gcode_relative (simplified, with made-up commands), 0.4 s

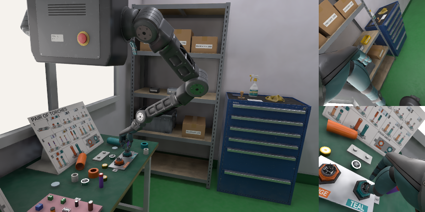R 290 -56 57, 2 1 -100, 10 99 1, 6, tips 15 32 124, 15 62 125, 7 44 74, -10 41 66. L 680 99 589, 0 1 -100, -82 58 0, 96, tips 15 12 123, 21 -106 124, 4 -106 125, -13 -107 122. Base. Camera -742 -505 563, 94 24 -22, 26 -97 4

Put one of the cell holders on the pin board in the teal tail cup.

T1 G91 G1 X-0.1 Y0.0 Z30.3 A0.0 B0.0 C0.0 S5.8
